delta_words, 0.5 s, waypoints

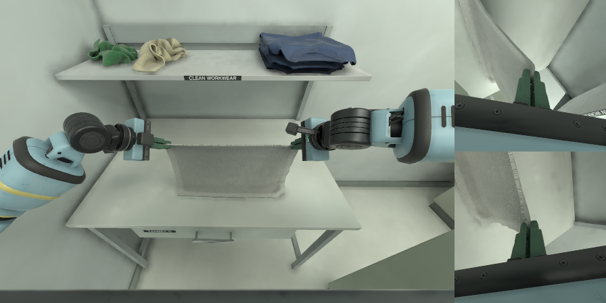R 223 352 405, -12 76 64, 1 -65 76, 3. L -200 351 407, 51 65 56, -1 -65 76, 3. Base. Head 0 43. Camera 1413, 0 68 73, 100 0 0

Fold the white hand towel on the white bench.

R right 1 down 32 away 45 tipaway 1 ccw 1 close 3 L down 32 away 45 tipaway 0 close 3 B500500500 E502496
